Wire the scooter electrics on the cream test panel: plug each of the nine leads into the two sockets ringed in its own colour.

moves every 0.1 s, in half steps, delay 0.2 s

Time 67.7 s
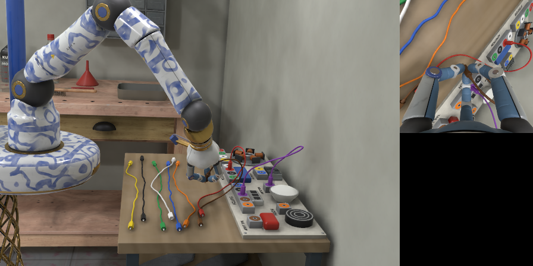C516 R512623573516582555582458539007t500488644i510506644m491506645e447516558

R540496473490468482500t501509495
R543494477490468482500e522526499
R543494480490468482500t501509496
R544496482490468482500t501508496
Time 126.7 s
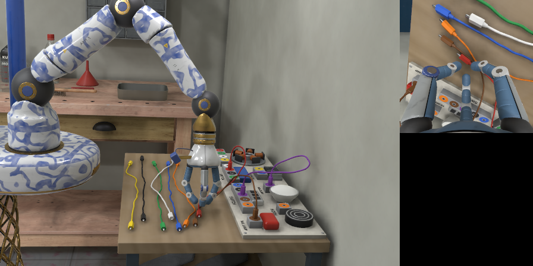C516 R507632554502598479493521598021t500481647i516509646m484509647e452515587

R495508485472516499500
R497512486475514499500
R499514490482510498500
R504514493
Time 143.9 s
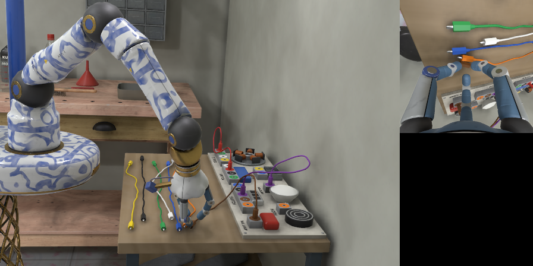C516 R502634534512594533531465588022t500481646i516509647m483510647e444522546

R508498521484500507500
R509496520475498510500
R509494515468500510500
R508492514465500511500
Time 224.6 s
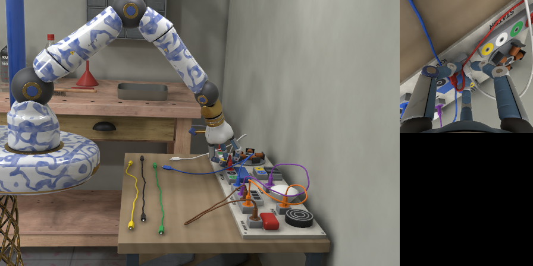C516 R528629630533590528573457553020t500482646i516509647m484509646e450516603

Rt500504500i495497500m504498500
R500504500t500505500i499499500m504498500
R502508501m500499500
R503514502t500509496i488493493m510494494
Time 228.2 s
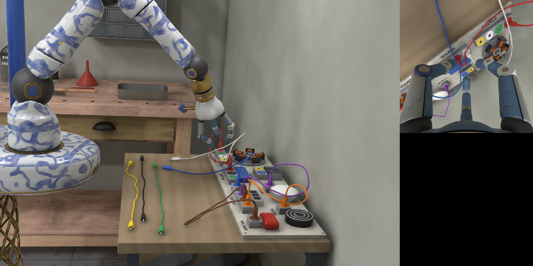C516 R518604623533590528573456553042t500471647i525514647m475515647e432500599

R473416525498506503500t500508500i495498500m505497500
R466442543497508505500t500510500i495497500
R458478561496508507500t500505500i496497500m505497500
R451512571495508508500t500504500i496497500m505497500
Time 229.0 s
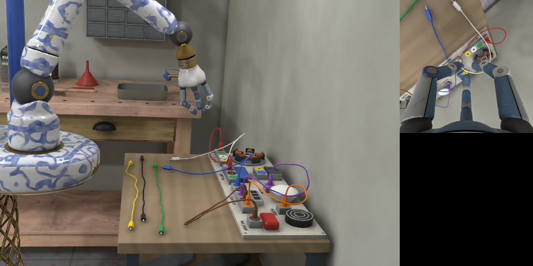C516 R500593643525595519582469548016t500484645i514508645m486508645e418494608

R476586542485508528500t500493503
R481588535482506529500
R482586529481506531500i502501501
R482584529483506532500
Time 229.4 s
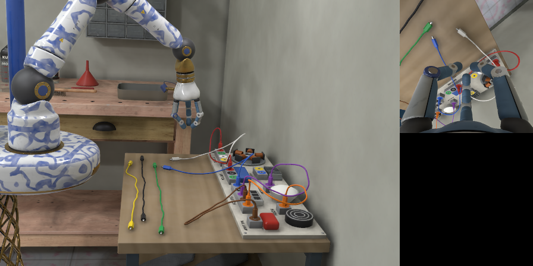C516 R494611652505600506589493545020t500482647i515509646m484509646e427505623

R487576525485506528500
R488568519487504525500
R493550512492502516500
R497530505496502507500
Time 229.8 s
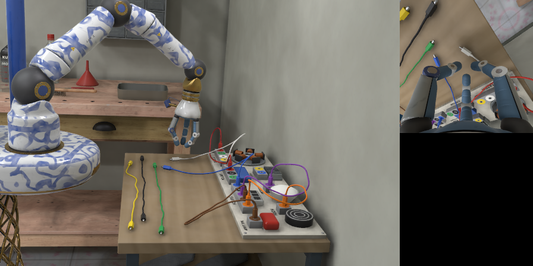C516 R490628657483598493589518541022t500481647i516509647m484509647e438522634

R499514502
hold
hold
hold
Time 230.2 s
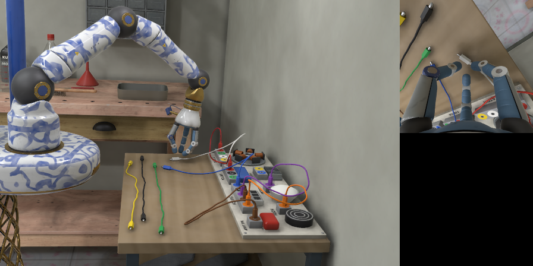C516 R489632658480598492589521540022t500481647i516509647m484509647e440526635

hold
R493512503501510498500
R489524507501520498500
R490526505500514500500
R493522500
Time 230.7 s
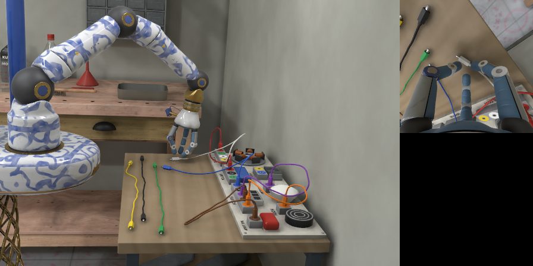C516 R488635659480598494592521533022t500481647i516509647m484509647e440527636

R492514497
R490506496
R490506496t500498501
R489508495t500500501i498499500m503498500
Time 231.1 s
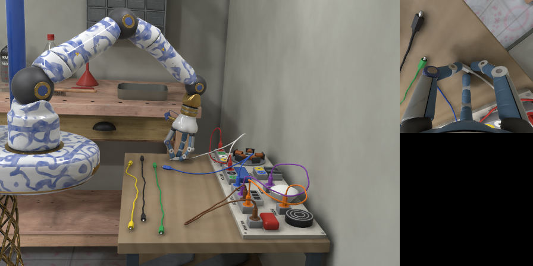C516 R487637659480598494593521532020t500484645i516509647m484509647e440527636

R490508496499500506500t500502502i496498500m505497500
R492510497498500511500
R494512499497500512500t500496502i496498500m505497500
R494510499494500513500i496497500m500500499
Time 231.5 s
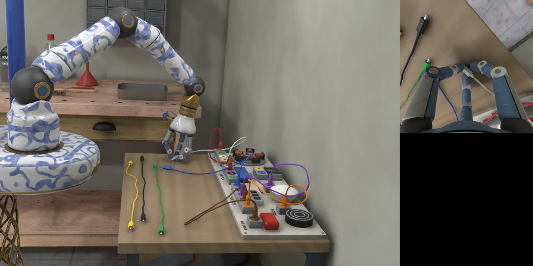C516 R485638658476597493592525531014t500487645i513508647m486508647e441528636

R494506499495500511500t500497501i499500500m502499499
R494496499t500508497i493497497m507496497
R497478498t500511496m508495497
R498464499i492495495m509494495
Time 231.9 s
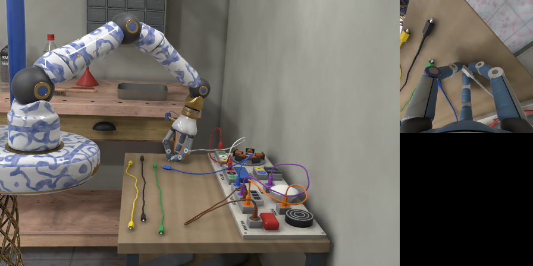C516 R484637658469595491590532530013t500484646i512507647m487507647e443531636

R500474500i491494494m510494494
R500492500499500502500t500506497i489493493m512493493
Rt500507496
Rt500508496i488494493m513493493
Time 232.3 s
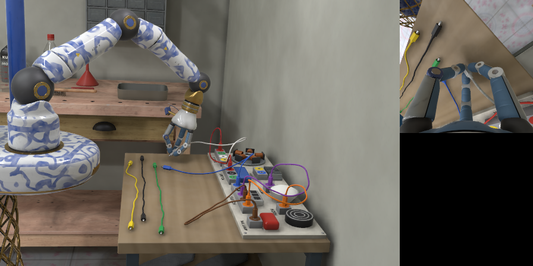C516 R483633658469595490590532530008t500488645i511505646m489506646e442528636

R501496498t500509495i487494492m514493492
R506484499502500497500t500510495i486493492m515492491e489488503
R513466498504500490500i485492491m516492491e482476498
R520442498505500484500t500511494i484492490m517491490
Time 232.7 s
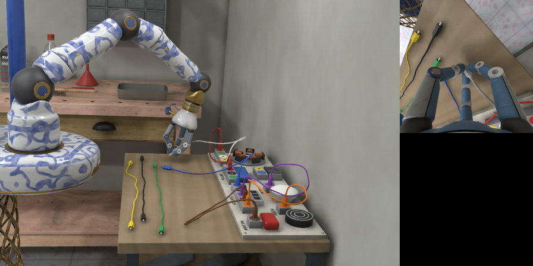C516 R484631658470595491590532530008t500489645i511505645m489506646e441528636

R529420495508500479500t500512494i483491490m518490489
R534404495509500475500t500513493i482491489m518490488
R536400494509502475500i481490488m519489488
R538398495509502475500t500514492i480490487m520489487
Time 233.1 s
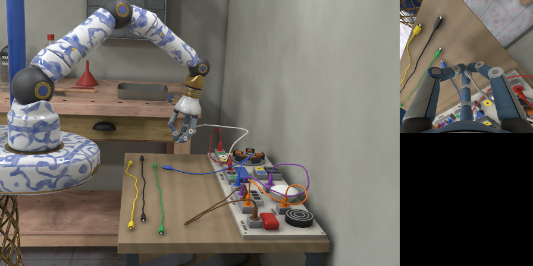C516 R490615657484599496593516532007t500489645i511505645m489506646e434516631

R538400495509502475500i479489486m521488485
R541404495509500475500t500515491i479489485m522488485
R546412493509500475500t500516490i478489484m523487484
R555438492510502473500t500517490i477488484m524487483
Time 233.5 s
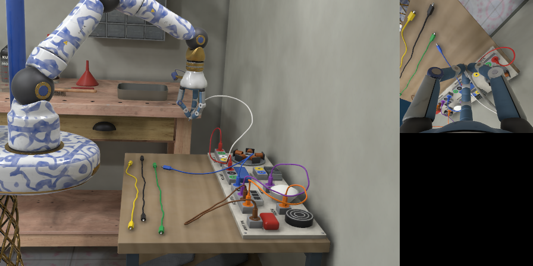C516 R499594656503600503595496531007t500490645i511505645m489505646e427506624

R558474494510502473500t500517489i476488483m525486482
R553524495510500473500
R545566495510500473500
R541590495510502473500e515514514
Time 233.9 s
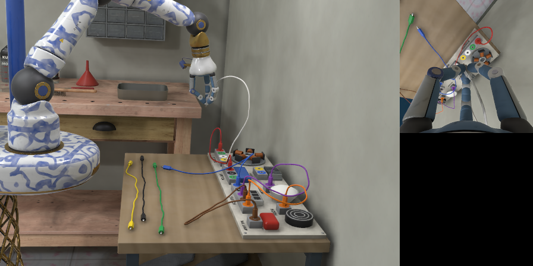C516 R512588655523597510592475529006t500490644i510505645m489506646e426503620

R538598495510502473500e523522516
R535602496510502473500
R532598494509500475500
R522586495506500483500
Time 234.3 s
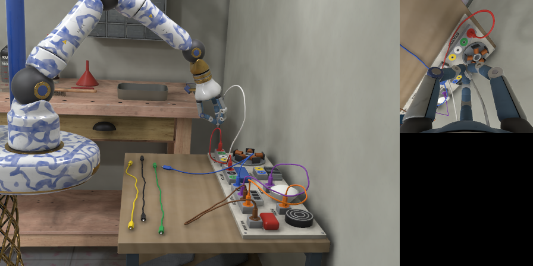C516 R521608654541590516586456525006t500490644i510505645m489506646e431508623

R514574497505500489500
R506548499
R498528499501500498500
R497514501
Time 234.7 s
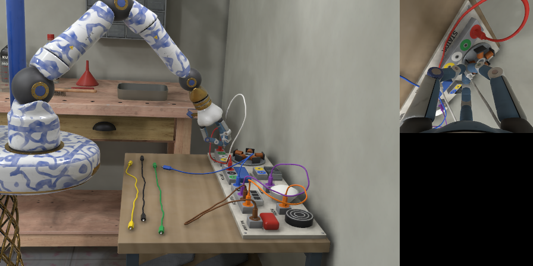C516 R525623654549585519582447524006t500490644i510505645m489506646e439514622

hold
hold
hold
hold
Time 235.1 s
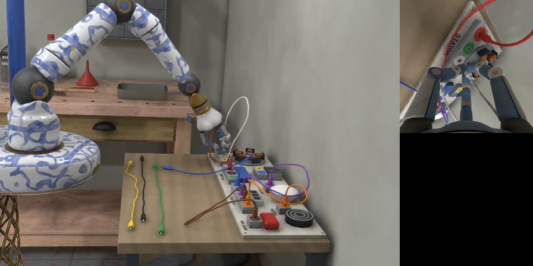C516 R525625654550585519581447524006t500490644i510505645m489506646e440515622

R499508502494500513500
R497514501491500525500
R502512501493500519500
R507510497
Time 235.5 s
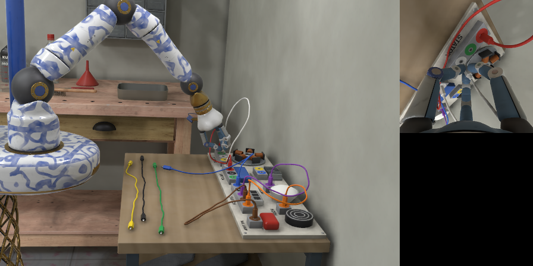C516 R524626654541590517586456525006t500490644i510505645m489506646e441517625

R504508498
R500508500
R498510499
R500512500
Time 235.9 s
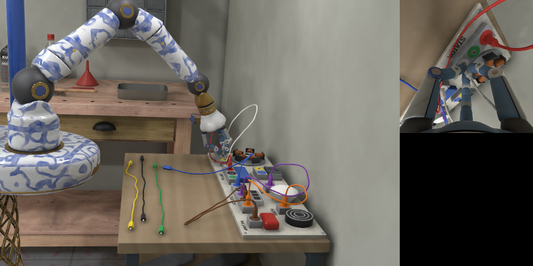C516 R525628654539591515587459526006t500490644i510505645m489506646e442519626

hold
hold
hold
R500514500t500519487i472485478m529484476
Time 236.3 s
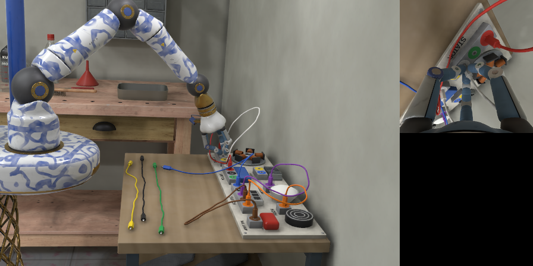C516 R525629654539591515587458526006t500491644i510506645m490506646e442520626

R502520501t500524484i467482472m534481470
R500524500t500524483i467482470m534480468
R499526502t500523484m534479468
R499524502i466480469
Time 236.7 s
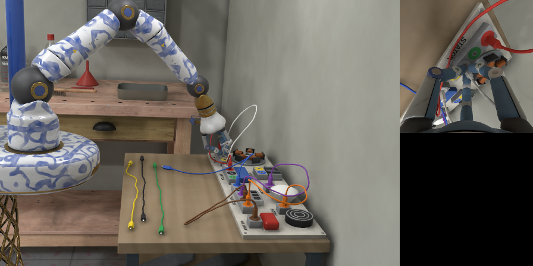C516 R525630654539591515587458525005t500492643i510506645m490507646e443520626

R498518499
R500518500
hold
R502516501
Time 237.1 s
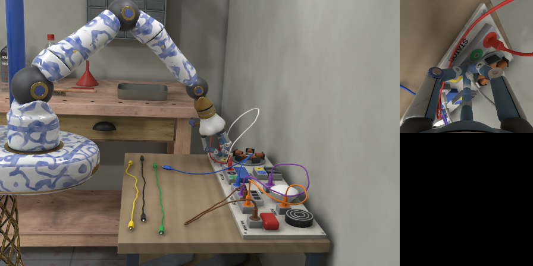C516 R525631654540591516587458525005t500493642i510506645m490507645e443521626

hold
hold
hold
hold
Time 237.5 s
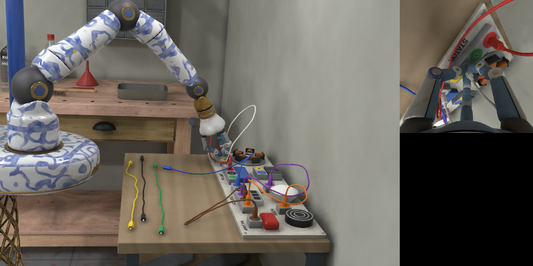C516 R525631654539591516587458525005t500493642i510506645m490507645e443521626

R500508500
R500502500t500517489i473484479m528483478
R500502500t500506497i490494494m511494494
R500502500t500500499i500501500m500501500
Rt500499500i500501500m499501500
Rt500499499i501501499
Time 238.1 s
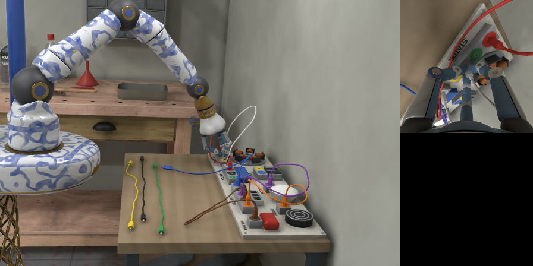C516 R525631654539591515587458526007t500491643i511506646m490507646e443520626

Rt500498499i501501499m499501499
hold
Rt500498500
Rt500497501i502501500m498501500
R498494499t500496501
R494486499t500493502i504502500m496502500
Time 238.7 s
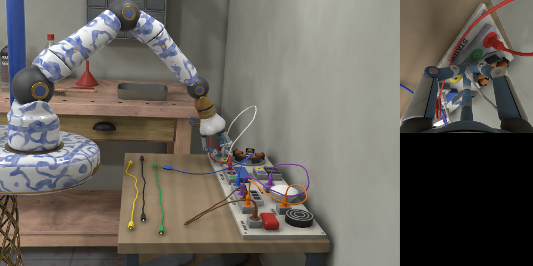C516 R525631654539591515587459526012t500489642i513508645m487509645e443521626

R484472495t500486503i509505501m491504501
R473458490t500488503i510505501m490504501
R461448487t500491503
R456438487t500495502
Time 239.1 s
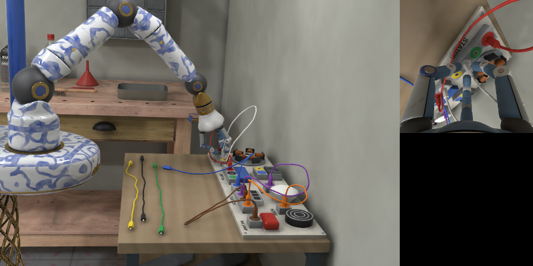C516 R522625653539591515587458526032t500476645i520512646m480513646e439516625

R462424488i502501501m498501500
R469410490
R473404490501502503500
R476404490500506507500m499500500
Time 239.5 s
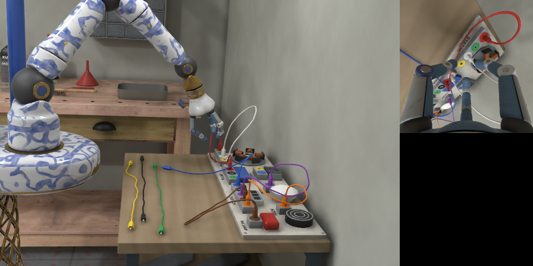C516 R513609650539591516587458526041t500472647i525514647m476514646e427504620

R476412485502514515500
R473430483503520521500t500503500i497498500m502499500
R467464477506522525500t500505500i495497500m504498500
R459500475505526526500t500505500e493496496
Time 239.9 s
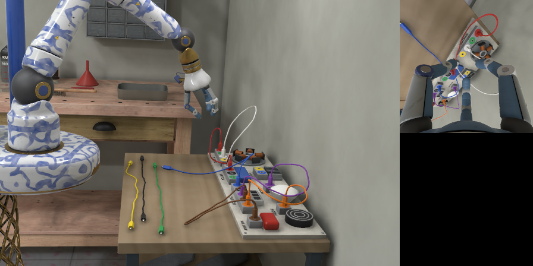C516 R507591647532594514593466517041t500472647i525514647m475514647e418497615

R457532471505526526500t500505500i495497500m504498500e503502507
R456554473502526527500t500505500i495497500m504498500e514508508
R457564471502526527500t500504500m504498500e521514511
R459570472502528527500t500503499i495497498m504498499e527518514
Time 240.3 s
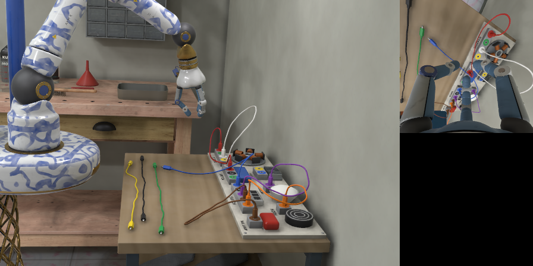C516 R497596641515598513599485498028t500478647i519511647m480512647e419497615

R461572476499528528500t500511496i486492493m513492494
R466574479498526527500t500501500i500501500m501499500
R472576480496526526500t500498501i503502502
R474576481496526526500m495503503
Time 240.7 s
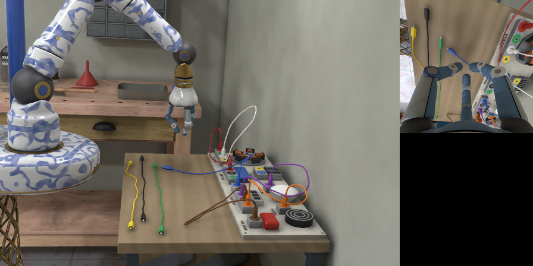C516 R489612636498599512597505477009t500486645i510506643m488507644e426502618

R479574485496522521500
R482568487497520517500
R486550492497512512500
R493532496499506506500i501500500
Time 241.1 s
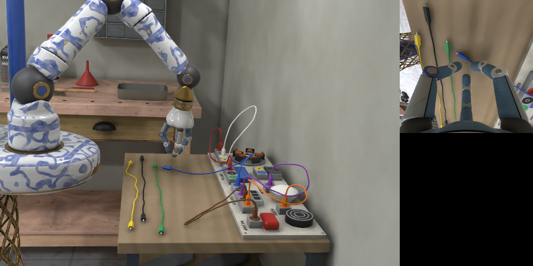C516 R483628633483598510590519460021t500481647i516509647m484509646e435511623

R498514499
hold
hold
hold
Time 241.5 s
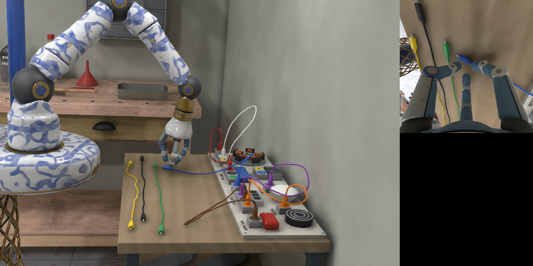C516 R483632632481598510588522458022t500481647i516509647m484509647e438514624

hold
R496512510500492500500
R495522520499488502500
R495526516499492502500
R494522506500496500500
R493512500
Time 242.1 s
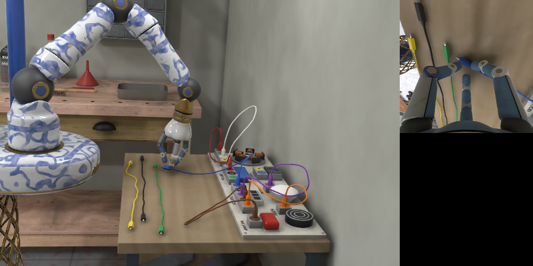C516 R482635635480598509590522463022t500481647i516509647m484509647e439516626

R492504502
R491506504
R489506503t500500501i497498500m502499500
R491508504502500504500t500502501i495497500m504498500
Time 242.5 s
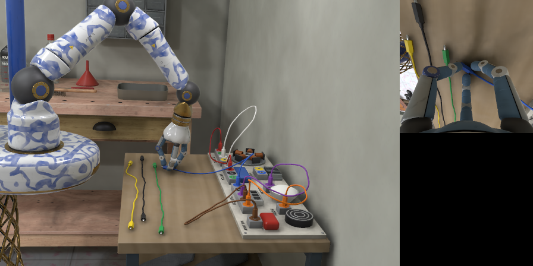C516 R480637635480598509590522464021t500483645i516509647m484509647e439516626

R493510503504500509500t500498501
R494510501504500512500i495497500m504497500
R494508501504500512500i495497500m499500500
R492502502503500511500t500502500i495498498m504498499
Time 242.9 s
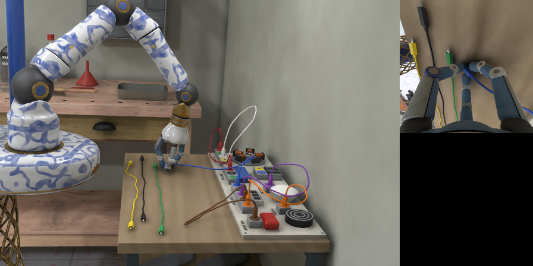C516 R479638636475596511589527464014t500485645i512507647m486508646e441518625

R493494500502500508500t500508497i493497496m507497496
R496478500t500509496i493497495m509495495
R500464500t500508497i491496495m511494495
R500474500i490495495m511494495e487488502
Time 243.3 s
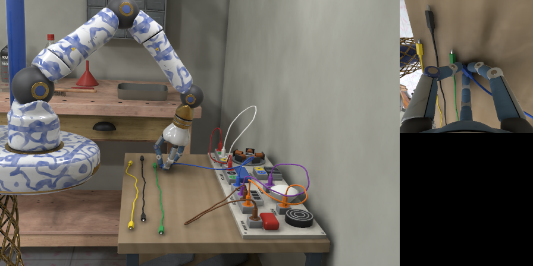C516 R478637636469594512587533465011t500486645i510505646m487507646e442518624

Rt500506498i489494494m512494494
Rt500507497i487494493m513493493
Rt500508496i486494492m514493492
R501496498i485494491m515492491
